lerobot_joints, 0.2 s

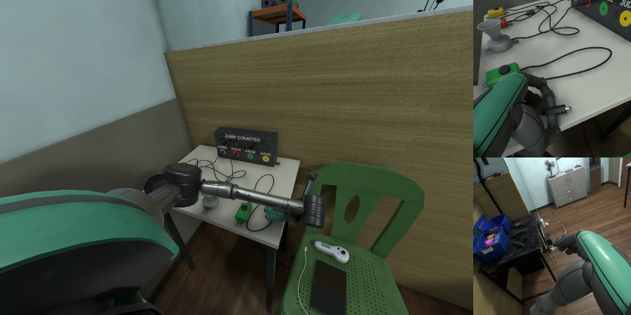R joints 66 112 -19 130 61 -100 137, 382 -500 454, 78 -23 -59, -25 -97 4, 96, tips 15 -12 123, 21 106 124, 4 106 125, -13 107 122, -28 104 102. L joints 68 42 -84 105 31 -112 172, 501 243 -2, 46 10 -88, 22 -97 1, 1, tips 17 -35 106, 22 -57 107, 6 -44 63, -10 -41 57, -22 -41 51. Torso joints 228. Base. Head 42 27. Camera 132 61 498, 59 60 -54, 66 -74 -10
{"right_j1.pos": 65.9, "right_j2.pos": 111.7, "right_j3.pos": -19.5, "right_j4.pos": 130.3, "right_j5.pos": 61.4, "right_j6.pos": -100.1, "right_j7.pos": 136.6, "right_grip.pos": 100, "right_thumb_x.pos": 14.9, "right_thumb_y.pos": -12.0, "right_thumb_z.pos": 123.1, "right_index_x.pos": 21.1, "right_index_y.pos": 105.7, "right_index_z.pos": 124.2, "right_middle_x.pos": 3.9, "right_middle_y.pos": 106.3, "right_middle_z.pos": 125.3, "right_ring_x.pos": -12.6, "right_ring_y.pos": 106.7, "right_ring_z.pos": 121.6, "right_little_x.pos": -28.1, "right_little_y.pos": 104.4, "right_little_z.pos": 102.2, "left_j1.pos": 67.5, "left_j2.pos": 42.5, "left_j3.pos": -84.4, "left_j4.pos": 105.2, "left_j5.pos": 31.3, "left_j6.pos": -112.2, "left_j7.pos": 172.2, "left_grip.pos": 1, "left_thumb_x.pos": 16.6, "left_thumb_y.pos": -34.6, "left_thumb_z.pos": 106.0, "left_index_x.pos": 22.3, "left_index_y.pos": -56.8, "left_index_z.pos": 107.3, "left_middle_x.pos": 6.3, "left_middle_y.pos": -44.4, "left_middle_z.pos": 62.7, "left_ring_x.pos": -10.1, "left_ring_y.pos": -41.1, "left_ring_z.pos": 56.8, "left_little_x.pos": -21.5, "left_little_y.pos": -41.4, "left_little_z.pos": 51.2, "t1.pos": 227.6, "forward.pos": 0.0, "left.pos": 0.0, "turn_left.pos": 0.0, "pan.pos": 42.1, "tilt.pos": 27.0}

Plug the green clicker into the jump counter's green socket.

{"right_j1.pos": 65.8, "right_j2.pos": 111.6, "right_j3.pos": -19.4, "right_j4.pos": 130.3, "right_j5.pos": 61.3, "right_j6.pos": -100.1, "right_j7.pos": 136.6, "right_grip.pos": 100, "right_thumb_x.pos": 14.9, "right_thumb_y.pos": -12.0, "right_thumb_z.pos": 123.1, "right_index_x.pos": 21.1, "right_index_y.pos": 105.6, "right_index_z.pos": 124.3, "right_middle_x.pos": 3.9, "right_middle_y.pos": 106.3, "right_middle_z.pos": 125.3, "right_ring_x.pos": -12.6, "right_ring_y.pos": 106.7, "right_ring_z.pos": 121.6, "right_little_x.pos": -28.2, "right_little_y.pos": 104.3, "right_little_z.pos": 102.2, "left_j1.pos": 67.5, "left_j2.pos": 42.5, "left_j3.pos": -84.4, "left_j4.pos": 105.2, "left_j5.pos": 31.2, "left_j6.pos": -112.1, "left_j7.pos": 172.2, "left_grip.pos": 0, "left_thumb_x.pos": 20.1, "left_thumb_y.pos": -45.5, "left_thumb_z.pos": 100.0, "left_index_x.pos": 21.3, "left_index_y.pos": -45.9, "left_index_z.pos": 101.0, "left_middle_x.pos": 6.3, "left_middle_y.pos": -45.4, "left_middle_z.pos": 62.3, "left_ring_x.pos": -10.4, "left_ring_y.pos": -41.1, "left_ring_z.pos": 56.8, "left_little_x.pos": -21.1, "left_little_y.pos": -41.6, "left_little_z.pos": 50.9, "t1.pos": 227.5, "forward.pos": 0.0, "left.pos": 0.0, "turn_left.pos": 0.0, "pan.pos": 42.1, "tilt.pos": 27.0}
